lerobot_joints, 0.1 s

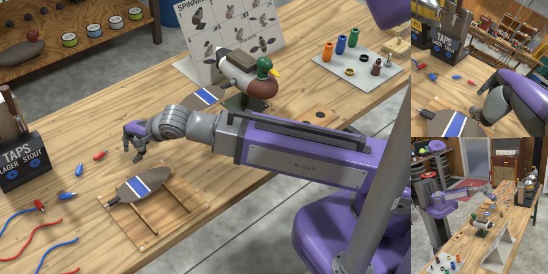R joints -49 94 35 -18 -51 47, 505 479 123, 6 27 -96, 97 21 12, 13, tips 15 25 122, 15 70 123, 6 36 87, -9 32 79, -18 32 70. Torso joints 585. Base. Camera -360 667 1043, 64 -30 -71, -44 -90 -1
{"j1.pos": -48.7, "j2.pos": 93.8, "j3.pos": 35.0, "j4.pos": -18.3, "j5.pos": -51.2, "j6.pos": 46.7, "grip.pos": 14, "thumb_x.pos": 14.9, "thumb_y.pos": 24.7, "thumb_z.pos": 121.8, "index_x.pos": 14.9, "index_y.pos": 69.7, "index_z.pos": 122.6, "middle_x.pos": 6.3, "middle_y.pos": 36.3, "middle_z.pos": 87.1, "ring_x.pos": -8.8, "ring_y.pos": 31.7, "ring_z.pos": 78.7, "little_x.pos": -18.3, "little_y.pos": 32.2, "little_z.pos": 70.3, "t1.pos": 585.1, "forward.pos": 0.0, "left.pos": 0.0, "turn_left.pos": 0.0}

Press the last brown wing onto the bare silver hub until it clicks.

{"j1.pos": -51.2, "j2.pos": 91.5, "j3.pos": 41.8, "j4.pos": -13.5, "j5.pos": -48.2, "j6.pos": 50.4, "grip.pos": 14, "thumb_x.pos": 14.5, "thumb_y.pos": 24.4, "thumb_z.pos": 121.4, "index_x.pos": 14.7, "index_y.pos": 70.2, "index_z.pos": 122.6, "middle_x.pos": 6.3, "middle_y.pos": 36.7, "middle_z.pos": 86.8, "ring_x.pos": -8.8, "ring_y.pos": 31.6, "ring_z.pos": 78.3, "little_x.pos": -17.1, "little_y.pos": 32.1, "little_z.pos": 70.1, "t1.pos": 585.1, "forward.pos": 0.0, "left.pos": 0.0, "turn_left.pos": 0.0}
